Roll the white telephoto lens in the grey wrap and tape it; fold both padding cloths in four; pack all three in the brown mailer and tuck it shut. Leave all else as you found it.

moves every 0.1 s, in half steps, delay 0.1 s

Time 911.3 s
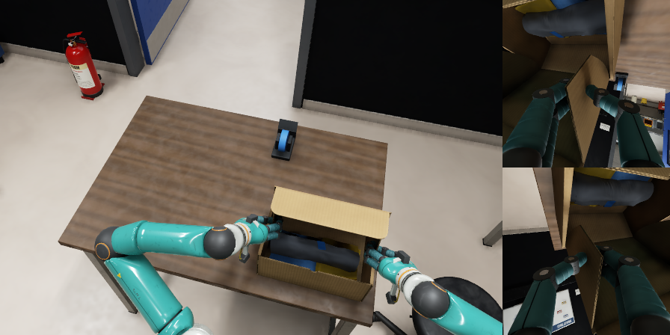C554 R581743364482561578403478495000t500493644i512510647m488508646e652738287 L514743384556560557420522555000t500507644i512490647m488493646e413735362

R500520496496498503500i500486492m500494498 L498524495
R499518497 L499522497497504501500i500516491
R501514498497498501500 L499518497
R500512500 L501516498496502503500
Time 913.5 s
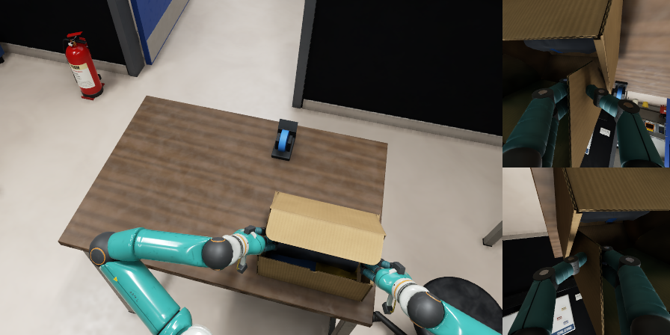C554 R580753361480562576403476494000t500493645i512510646m488508646e653740282 L513753381557561555420524556000t500507644i512490647m488493646e409738360

hold
Lt500495498i500512494m500503499
Lt500498499i500504498m500501499
L499504502t500501500i500499500m500499500
L498504504t500502500i500498500m500498500
L495504504t500501500i500500499m500499500
Lt500502500i500499500m500498500
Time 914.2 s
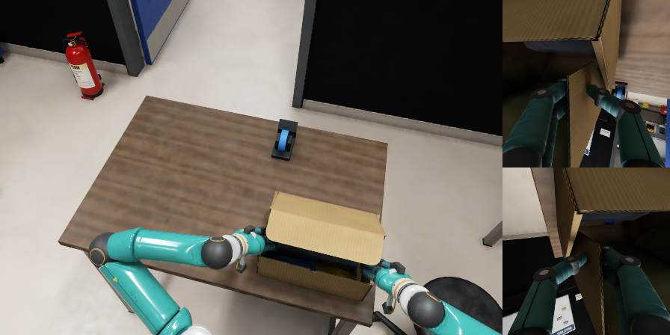C554 R580754361480562576403476494000t500493645i512510646m488508646e653741281 L512753381557562555421524556002t500509645i512488647m488492646e408739360

L496502503t500504500i500496500m500496500
L496500503t500510500i500492500m500491500
L495500502t500508501i500497500m500495500
L496500503t500511501i500495500m500492501
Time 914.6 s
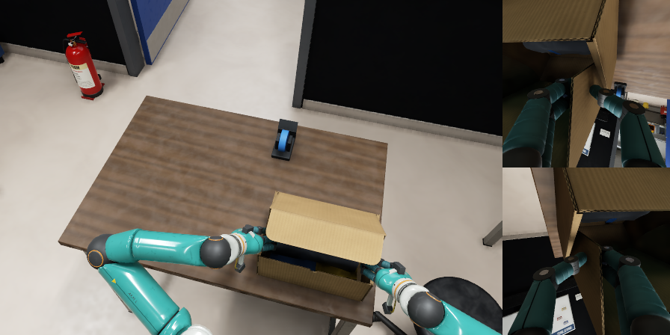C554 R580754361480562576403476494000t500493645i512510646m488508646e653741281 L511753381557562554421524556013t500516645i512484647m488486646e407739359

L496500503t500509501
Lt500504500m500496500
Lt500499500m500498500
Lt500497500
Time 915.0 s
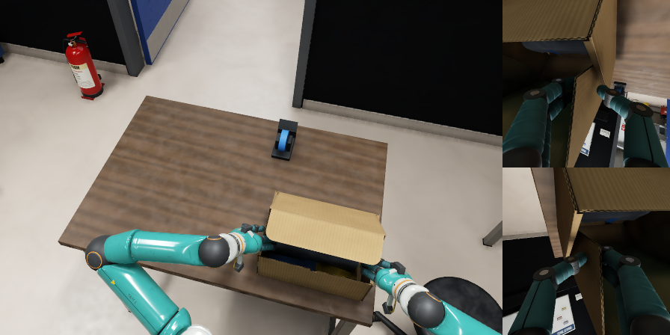C554 R580753361480562576403476494000t500493645i512509646m488508646e653741281 L511753382557562554421524556026t500524646i512480647m488481647e407739358

hold
hold
Lt500499500
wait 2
L497498492
L495492484
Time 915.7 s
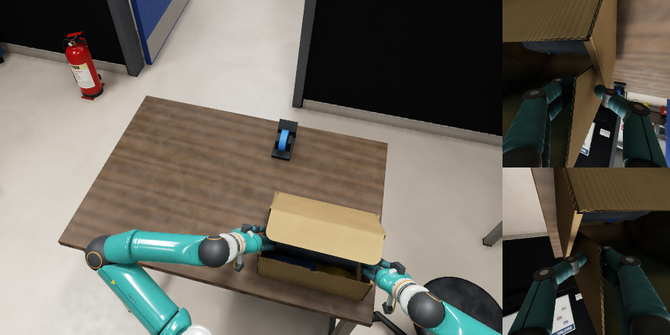C554 R580754361480562576403476494000t500493645i512509646m488508646e653741281 L511753381557562554421524556023t500521646i512480647m488481647e407739358

L490486475
L487484469
L482480466e490488479
L480476465t500501500m500499500
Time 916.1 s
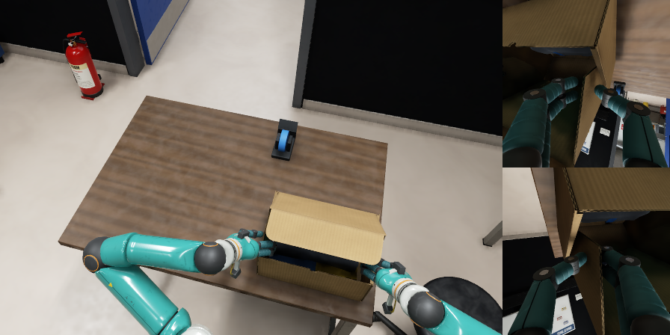C554 R580753361480562576403476494000t500493645i512510646m488508646e653741281 L508750375557562554421523556023t500521646i512480647m488481647e406738356

L475474474499504502500
L471474487498508504500t500503500i500497500m500497500
L463474501499516506500t500502500
L458476508501520507500t500503500i500496500m500496500
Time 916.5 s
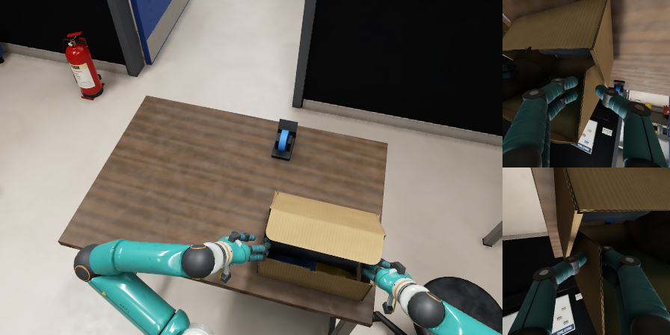C554 R580753361480562576403476494000t500493645i512509646m488508646e653740281 L503745370558563552423522559026t500523646i512479647m488479647e402738351

L458478508501522507500
L462478508501524507500t500503500i500497500m500496500
L476476508501524507500
L487474507501522507500t500503500i500497500m500497500
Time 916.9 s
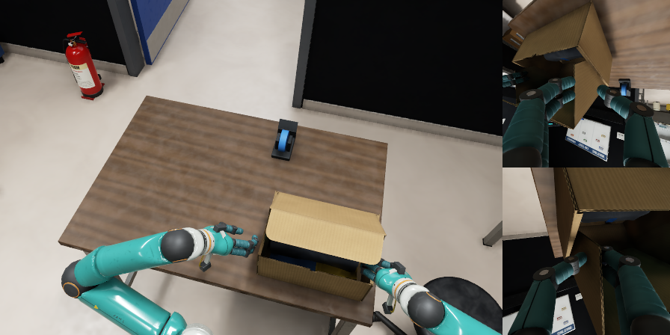C554 R580753361480562576403476494000t500493645i512509646m488508646e653740281 L494740372563566542433518572033t500526646i512475647m488475647e395742343

L497470505501522507500t500503500
L501466507503524508500t500504500i500497500m500497500
L503462508503524508500
L503460511501522507500t500503500i500497500m500497500
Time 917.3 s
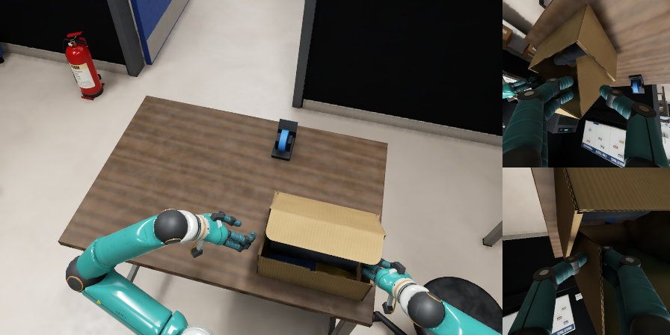C554 R580753361480562576403476494000t500493645i512509646m488508646e653740281 L493733373565569532446514583040t500529646i512473647m488472647e398740346

L503460511501522507500
L503462513501522507500t500503500i500496500m500497500
L504462513501522507500
L506464514503522508500t500503500i500496500m500497500e538476531
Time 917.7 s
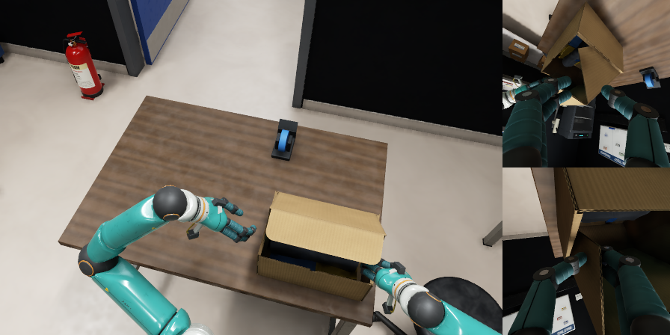C554 R580753361480562576403476494000t500493645i512509646m488508646e653740281 L494724375566572521460511591045t500532646i512469647m488469647e404737354

L505466512503522508500m500497500e536476525
L505470512501522507500t500503500i500497500m500496500
L507476513501522507500
L511480510501522507500t500503500i500497500m500497500
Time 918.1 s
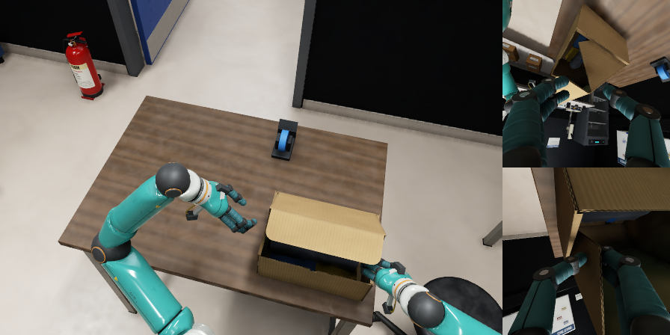C554 R580753361480562576403476494000t500493645i512509646m488508646e653741281 L495717377564576510475508597052t500535646i512466647m488466647e412732360

L519482507501522507500
L529482508501524507500t500503500i500497500m500497500
L538484508503522508500
L544486507503522508500t500504500i500497500m500497500
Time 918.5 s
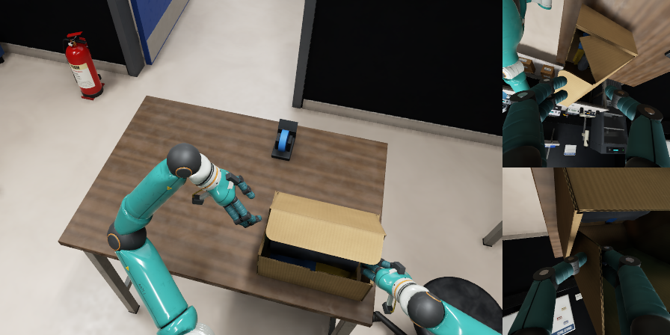C554 R580753361480562576403477494000t500493645i512510646m488508646e653740281 L500713378561580500492506600057t500538646i512464647m488463647e422729366

L550486503501522507500t500503500
L553488502501522507500t500503500i500496500m500497500
L554492501501522507500t500502500
L553496498501522507500t500502500m500497500
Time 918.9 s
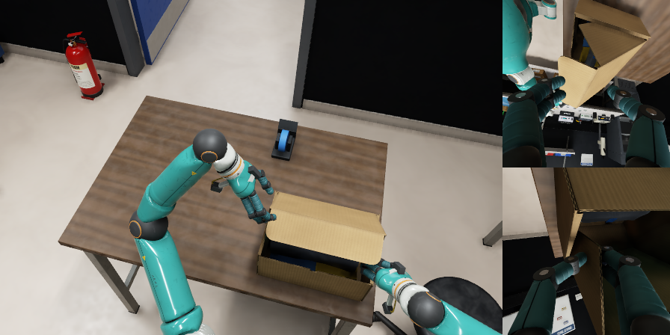C554 R580753361480562576403476494000t500493645i512510646m488508646e653740281 L511710379555583491509505600063t500541646i512460647m488461647e435724371

Rt500507497i500486493m500495498 L552504495502518505500
L551512493500514504500t500502500i500498500m500498500
L548522491501510503500
L543528491501508503500
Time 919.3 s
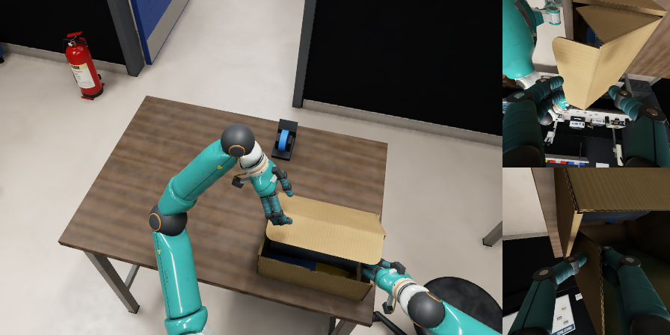C554 R580753361480562576403477494000t500493644i512509646m488508646e653740281 L522712377550585485521505598067t500543646i512459647m488459647e447721373

L535528489501508503500m500499500
L530526491499506502500
L522520493500504500500
L515514497500504500500
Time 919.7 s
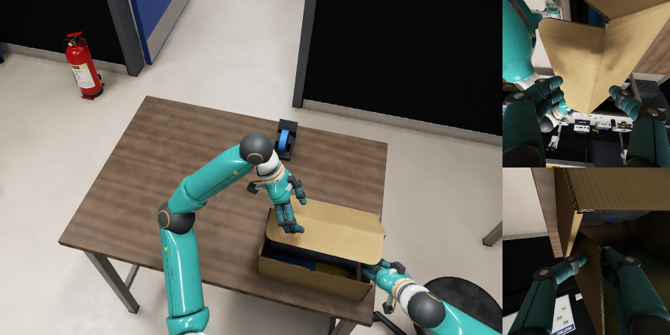C554 R580753361480562576403476494000t500493644i512509646m488508646e653740281 L529718375547586482526505596068t500543646i512458647m488458647e452723376

L508506497
hold
hold
hold
L500504500
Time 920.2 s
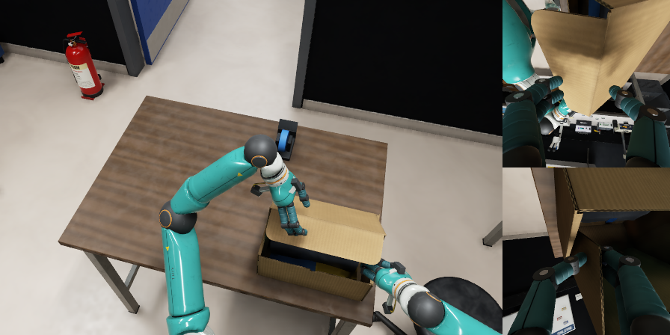C554 R580753361480562576403476494000t500493644i512509646m488508646e653740281 L531719375547586482527505596068t500543646i512458647m488458647e453723376

L501506498
L502508496
L505510496503500499500
L505512496
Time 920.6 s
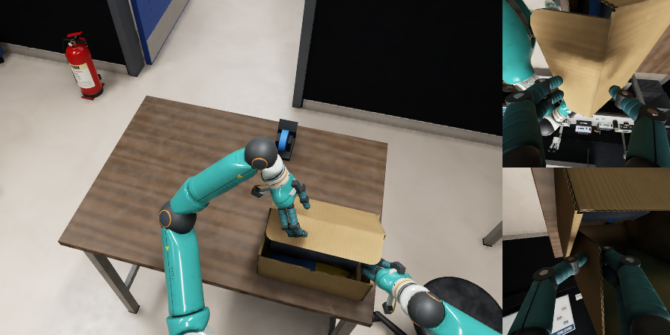C554 R580753361480562576403476494000t500493644i512509646m488508646e653741281 L531720374547586482527505596068t500543646i512458647m488458647e453724376

L505512494
L505512496e492500498
L505512496
L505508496
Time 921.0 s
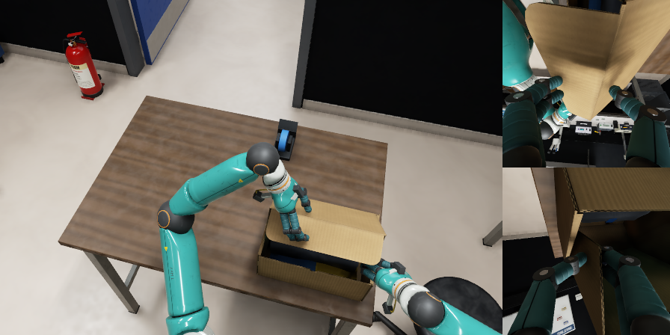C554 R580754361480562576403476494000t500493644i512509646m488508646e653741281 L532722373547586483527504596068t500543646i512458647m488458647e451725377

L504508497i500500499
hold
hold
hold
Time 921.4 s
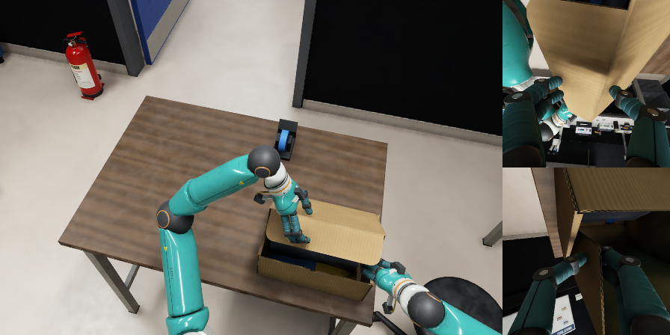C554 R580754361480562576403476494000t500493644i512509646m488508646e653741281 L533724372547586483527504596069t500543646i512457646m488458647e451725377

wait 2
R500500500t500503499i500493497m500498499
Rt500501500i500499500m500499500
R502500501t500499500i500502500m500501500
R504500500i500500499 Li500501501
R504502500t500498500i500501500m500501500
R504500500t500500499i500499500m500500499
